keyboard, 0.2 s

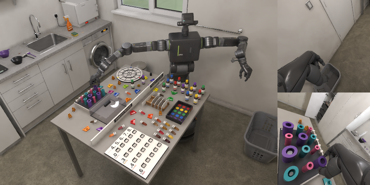R -471 1206 1591, -5 100 -4, -99 -5 -16, 21, tips 15 23 124, 14 71 126, 7 45 63, -10 43 56, -22 42 51. L 850 1157 1536, 0 100 0, -51 0 86, 19, tips 15 -23 124, 15 -71 126, 6 -44 74, -10 -40 66, -22 -39 60. Base. Camera 1313, -4 63 77, 100 6 0

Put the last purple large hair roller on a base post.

R> d19 r16 s10 e1 z6 thumb 0 -6 0 index 0 6 0 middle 0 -1 4 ring 0 -1 2 little 0 -1 3 L> a1
